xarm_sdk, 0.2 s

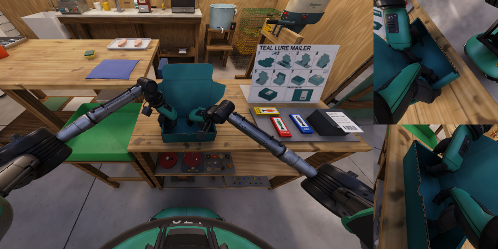R 492 -50 19, 18 -11 -98, 62 79 2, 48, tips 17 17 125, 24 79 125, 6 81 125, -10 40 66, -21 39 59. L 484 102 27, -2 31 -95, -3 95 31, 5, tips 15 -35 124, 22 -55 123, 5 -55 122, -10 -44 58, -22 -41 51. Base. Head 0 46. Camera 114 1 496, 64 0 -77, 0 -100 0
right.set_servo_cartesian([492.2, -49.6, 19.5, 178.6, 12.3, 141.5])
right.set_gripper_position(427)
right.move_thumb(17.5, 16.7, 124.6)
right.move_index(24.1, 79.3, 125.5)
right.move_middle(6.1, 80.5, 125.2)
right.move_ring(-10.0, 40.4, 65.8)
right.move_little(-21.0, 39.3, 59.5)
left.set_servo_cartesian([484.2, 101.7, 27.2, 161.7, -0.8, -177.9])
left.set_gripper_position(42)
left.move_thumb(14.6, -35.2, 123.6)
left.move_index(22.1, -54.5, 122.7)
left.move_middle(4.6, -55.3, 122.5)
left.move_ring(-10.1, -44.3, 58.0)
left.move_little(-21.7, -41.4, 51.2)
base.move(0.0, 0.0, 0.0)
head.move(-0.1, 45.7)

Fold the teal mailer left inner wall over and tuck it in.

right.set_servo_cartesian([481.7, -49.2, 48.9, 178.2, 12.1, 141.4])
right.set_gripper_position(376)
right.move_thumb(21.7, 20.8, 124.5)
right.move_index(24.3, 77.8, 125.4)
right.move_middle(6.1, 80.8, 125.1)
right.move_ring(-10.0, 40.4, 64.9)
right.move_little(-21.4, 39.0, 59.0)
left.set_servo_cartesian([486.2, 100.7, 24.0, 161.8, -0.7, -177.8])
left.set_gripper_position(0)
left.move_thumb(19.8, -69.1, 107.1)
left.move_index(20.9, -45.7, 118.8)
left.move_middle(5.3, -45.0, 117.4)
left.move_ring(-10.1, -44.1, 57.3)
left.move_little(-21.4, -41.5, 51.1)
base.move(0.1, 0.0, 0.0)
